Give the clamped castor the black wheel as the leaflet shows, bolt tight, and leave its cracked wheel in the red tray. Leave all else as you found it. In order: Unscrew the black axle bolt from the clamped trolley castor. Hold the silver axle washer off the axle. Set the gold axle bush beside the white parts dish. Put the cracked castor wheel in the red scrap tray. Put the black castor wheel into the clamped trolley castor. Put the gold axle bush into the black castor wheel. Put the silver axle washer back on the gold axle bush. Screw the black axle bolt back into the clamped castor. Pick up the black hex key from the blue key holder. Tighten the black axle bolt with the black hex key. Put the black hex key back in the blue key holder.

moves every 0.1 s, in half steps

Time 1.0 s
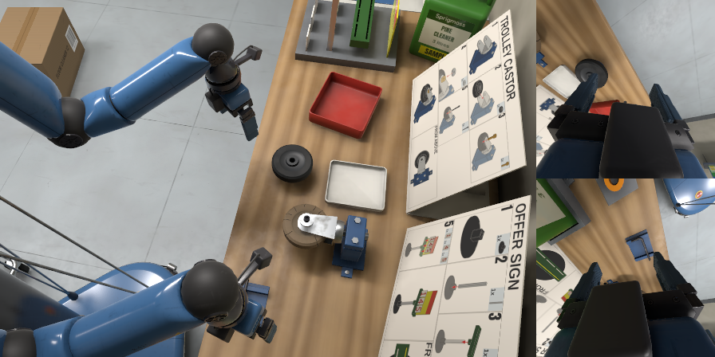C560 R487703292512599504411509545094e407671271 L481703402512599500440507580094e402671380

hold
B501504497
B502513490
B504526481
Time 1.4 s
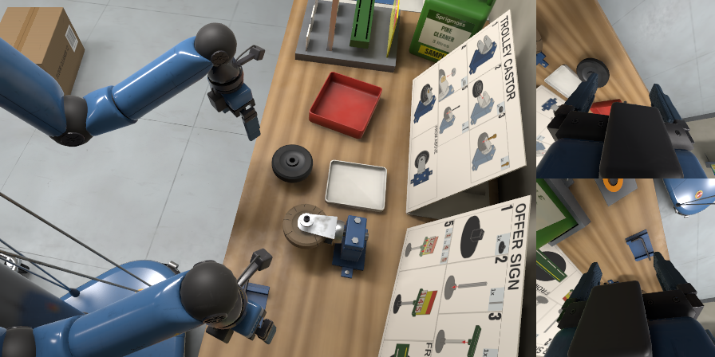C560 R487703292512599504412509547094e407671273 L483702402512599500442507581094e403671382

B506537472
B508546465
B509552461
B510555459
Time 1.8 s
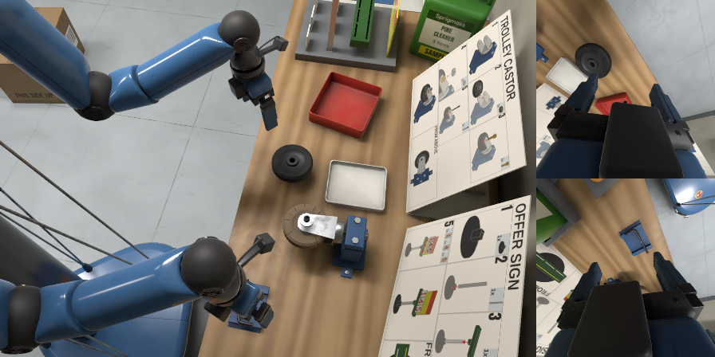C560 R486703301512599502418509556094e405671288 L495703410512599498451507587094e412671396

B510554458
B510549461
B508542467
B506533475
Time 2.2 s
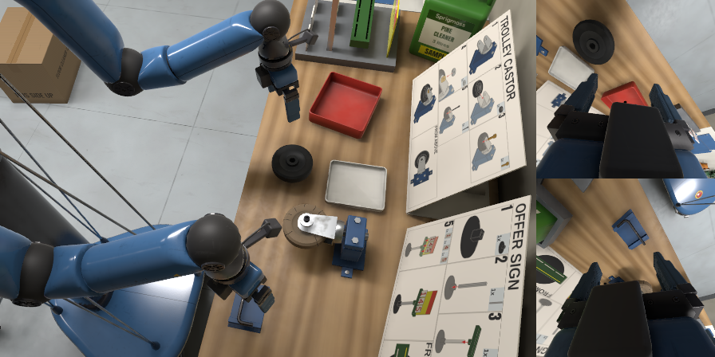C560 R487703308512599501425509565094e404671304 L508703415511599497461507592094e425671411

B503521484
B501509493
hold
hold
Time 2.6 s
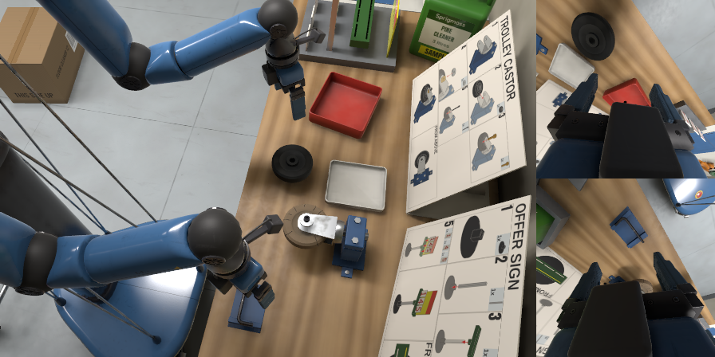C560 R487703309512599501426509567094e405671309 L510703416511599497462507592094e428671415

hold
hold
hold
hold
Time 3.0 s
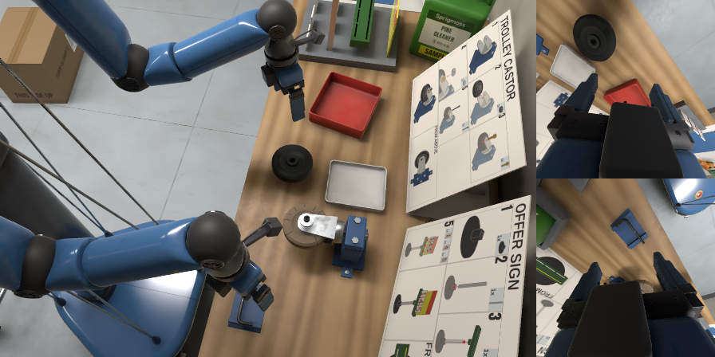C560 R487703309512599501426509567094e405671309 L510703416511599497462507592094e428671415

hold
L498498498
hold
R500500498500498500476 L498498496500498500460
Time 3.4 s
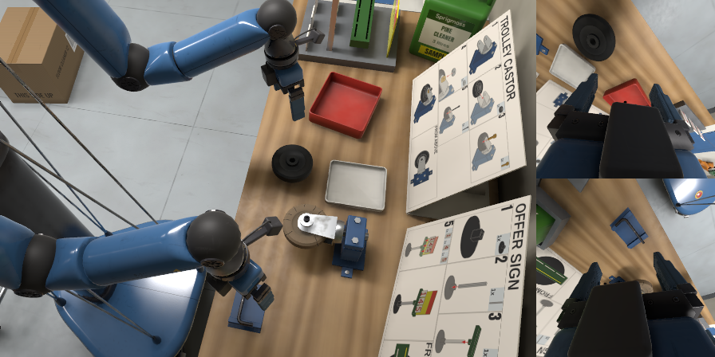C560 R487703309512599501426509566094e405671309 L510703416511599497462507592094e428671415

R503498506498490498500 L499500494498490498460
R508498515495478494500 L497504490495478494460
R515498529491456491500 L492506483489460491500
R520496538487438489500 L489506471483444488460
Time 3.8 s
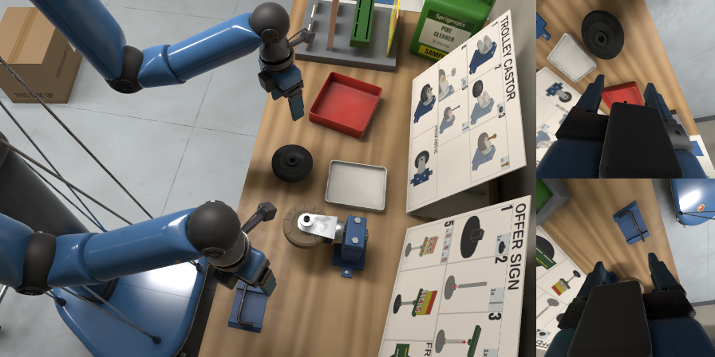C560 R490703313517599499412515545071e404671310 L509704412517598494442515580065e424672415

R521494544485426488500 L486506463478432486469
R523494546482422486500 L484508459474428487500
R525494548480420486500 L484508459471426491500
R527496549478420486500 L484508459467426493500
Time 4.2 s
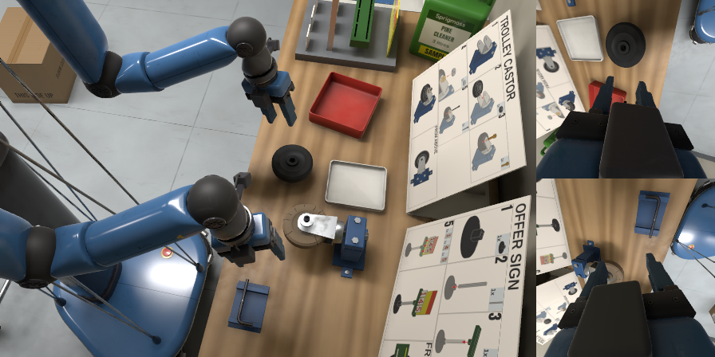C560 R495701323528596499405527486070e404671312 L505705403530595488412532534042e413674414

R527496549474420487500 L484508461463426496500
R527494551474420487500 L484508461460428498500
R525492552472420487500 L484508459458428500500
R525494550470422485500 L484508459458430502500
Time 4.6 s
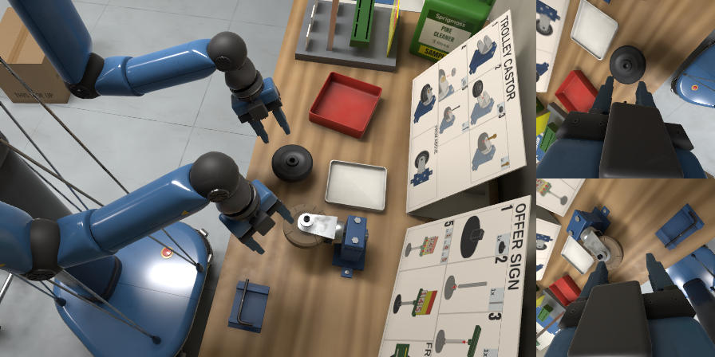C560 R501700335538593499434526429070e405671315 L502707395540589480410534473042e403675414

R525494550470422485500 L484508459456432507500
R525494550469424487500 L482508460455434509500
R525494548469428487500 L484508463455438509500
R523496544471436489500 L487506467459446508500
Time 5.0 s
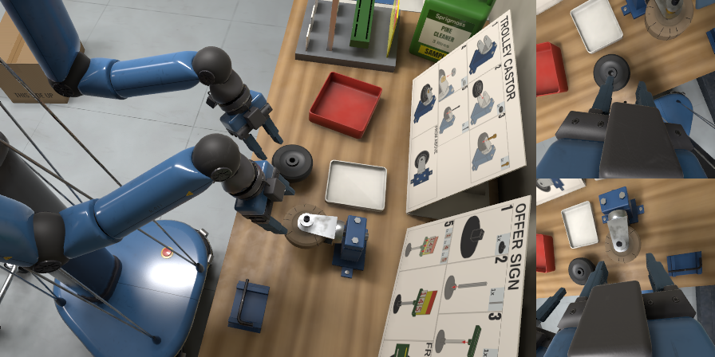C560 R506699345547588502485510402070e406670318 L499709386547584472434512426042e394675415

R515496533477454490500 L490504477469460507500
R510496519485472493500 L493502487481476506500
R505498510494486497500 L495500492490488503500
R500500502
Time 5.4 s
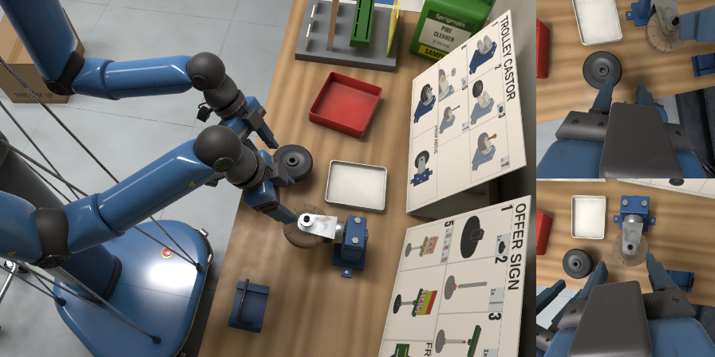C560 R509699349550586502505500400070e407670320 L497710384549582470447500415042e391675416

hold
hold
R502502500504508504460
R504504500511520507460
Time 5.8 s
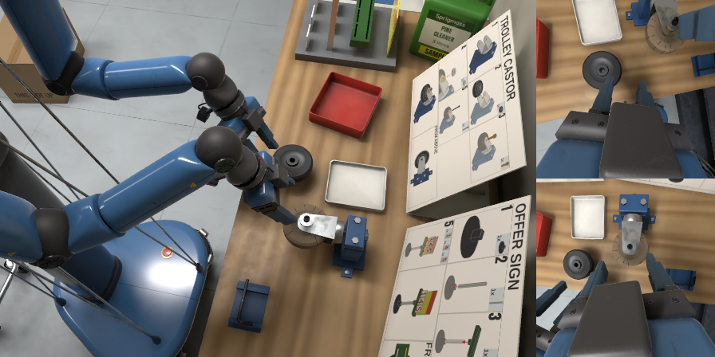C560 R509699349549587502500503400070e408670320 L497710384549582470447500415042e391675416

R508508497519536510460
R512512497526552513500
R516514496530562517460
R516516496530568519472
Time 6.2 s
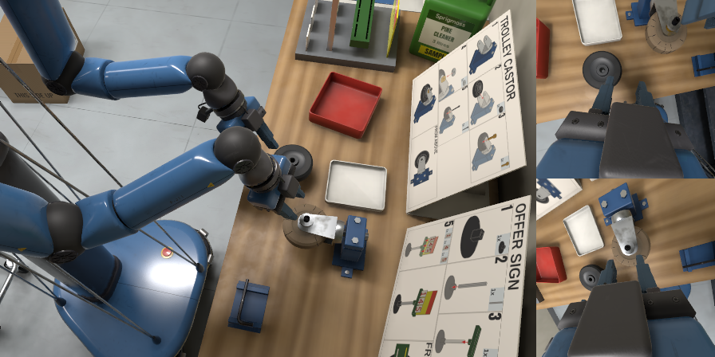C560 R511702348540592502459520411031e414667321 L497710384549582470447500415042e391675416

R516516496528570519500
R514514495524572522500 L500500500
R514514495522574522500
R514514497518574522500
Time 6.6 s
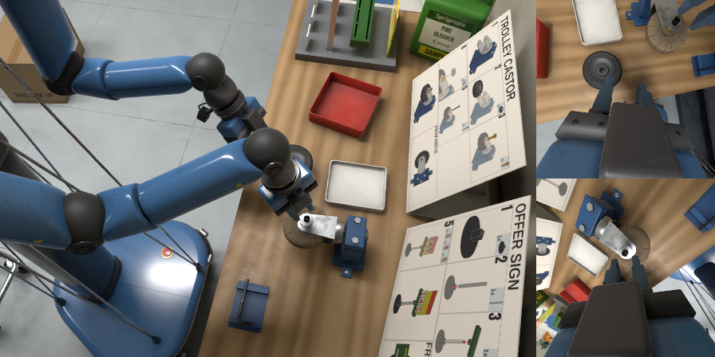C560 R515706347525597501416522450024e423662323 L497710384549582470447500415042e391675416

R512516497515574527500
R512514497511570527500
R508516495507560525500
R506518497504548522500
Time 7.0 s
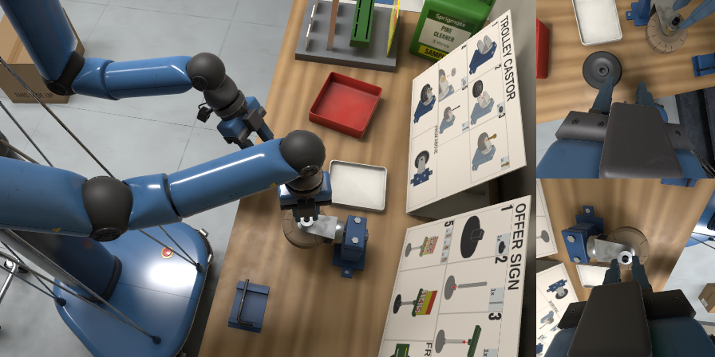C560 R517710347505600500400505498024e435653325 L497710384549582470447500415042e391675416

R504520498502530516500
R500520500499514508500
R498516500500506502500
R500508500500502500500
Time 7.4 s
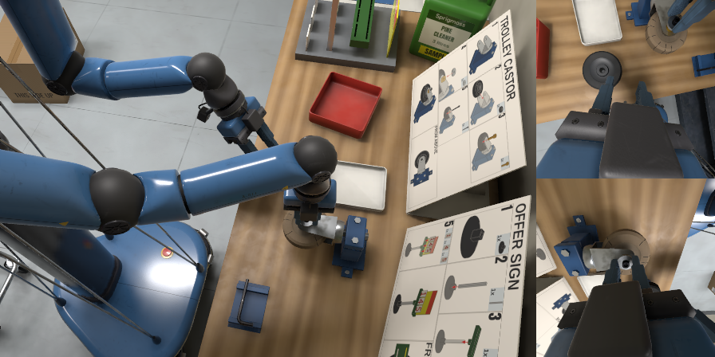C560 R517714346500600500400500509024e440649326 L497710384549582470447500415042e391675416

R500504500
hold
R500500500
hold
R500500500500500500476
hold
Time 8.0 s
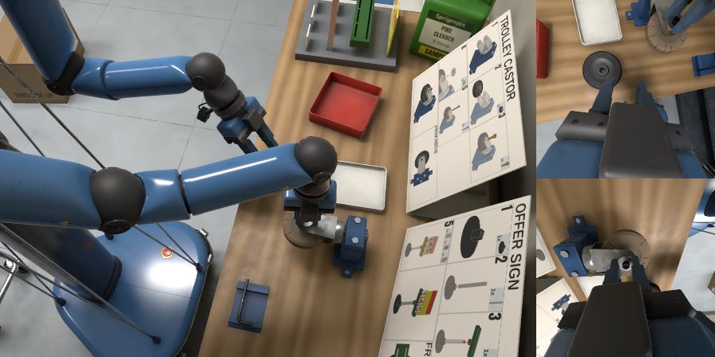C560 R517714347499600500400499509024e441648326 L497710384549582470447500415042e391675416

hold
hold
hold
hold
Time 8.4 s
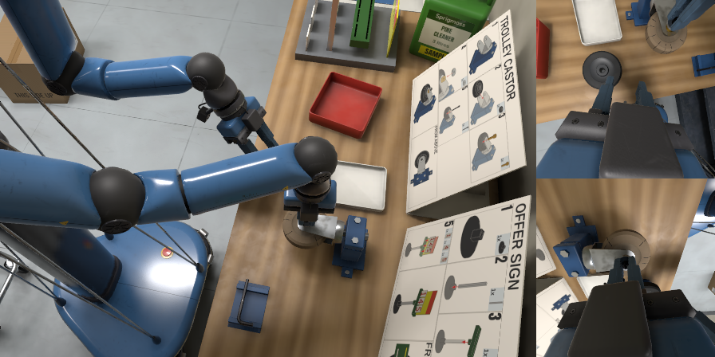C560 R517714347499600500400499509012e441648326 L497710384549582470447500415042e391675416

R500500500500492500500
R500498500500450500500
R500498500500408500500
R500498500500388500500
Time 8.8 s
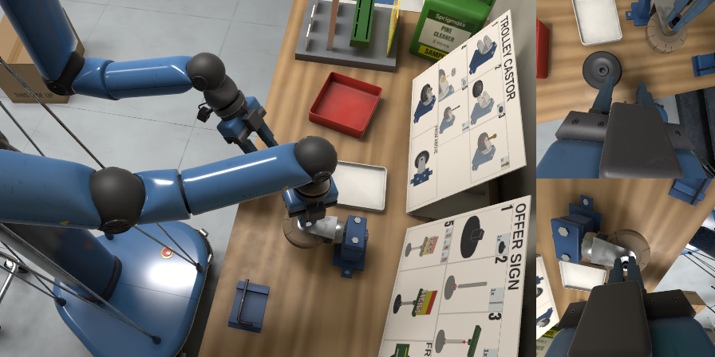C560 R517714347500600500407500463012e441648326 L497710384549582470447500415042e391675416

R500498500502384500500
R500498500502384500500
R500498500500384500500
R500498500500384500500
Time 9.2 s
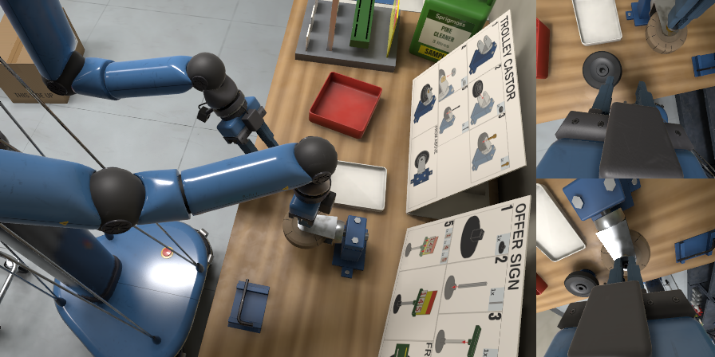C560 R517714347500600500470500405012e441648326 L497710384549582470447500415042e391675416

R498498498500384500500
R498498498500384500500
R498498498500384500500
R500498498500386500500
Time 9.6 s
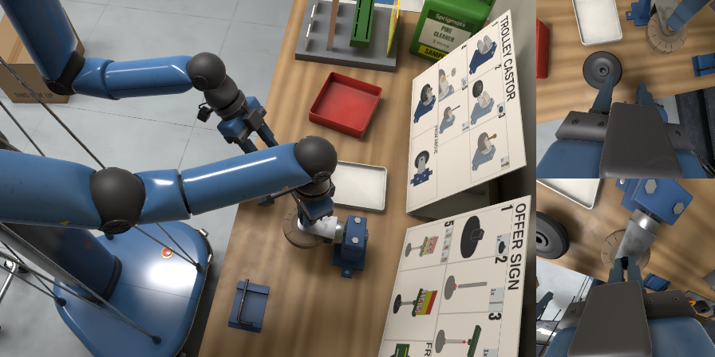C560 R517714347500600500554500416012e440649326 L497710384549582470447500415042e391675416

R500498498500384500500
R500498498500384500500
R500498498500384500500
R500498498500384500500
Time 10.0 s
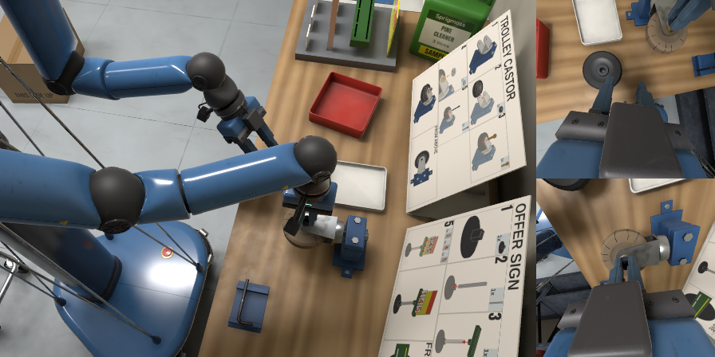C560 R517714347500600500599500488012e440648326 L497710384549582470447500415042e391675416

R500498498502384500500
R500498498502384500500
R500498498500384498500
R500498498500384498500
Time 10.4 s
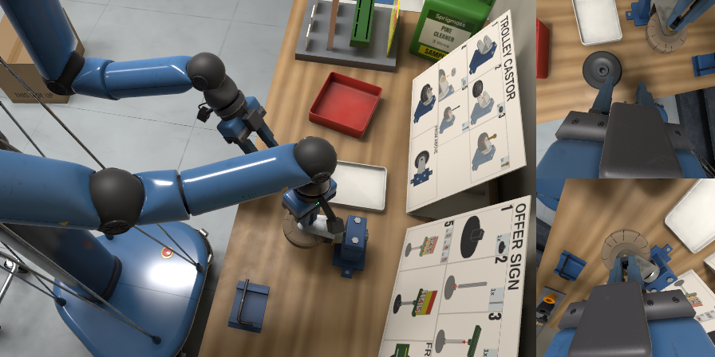C560 R517714347500600501572500569012e440649326 L497710384549582470447500415042e391675416

R500498498500386500500
R500498498500386500500
R500498498500392498500
R500498498500432498500
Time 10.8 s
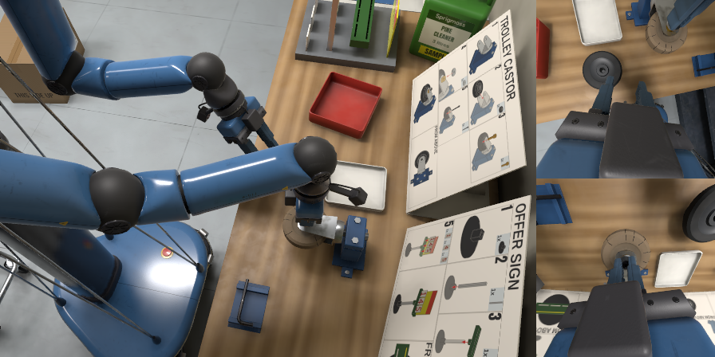C560 R517714347500600500501500600012e440649326 L497710384549582470447500415042e391675416

R500498498500476500500
hold
hold
R500498498500500500510
hold
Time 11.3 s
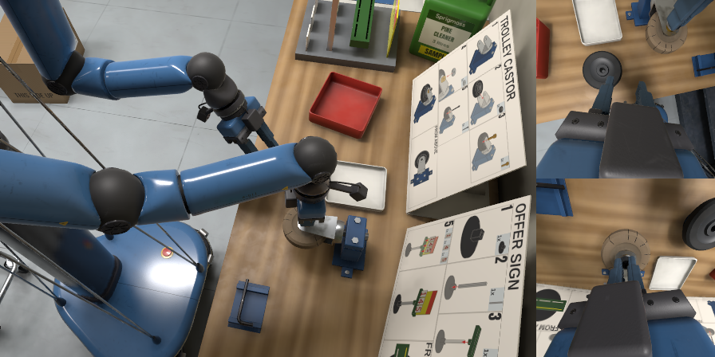C560 R517714347500600500496500600012e440649326 L497710384549582470447500415042e391675416

hold
R500498498500502500500
R500500500500510500500
R500500502500550500500
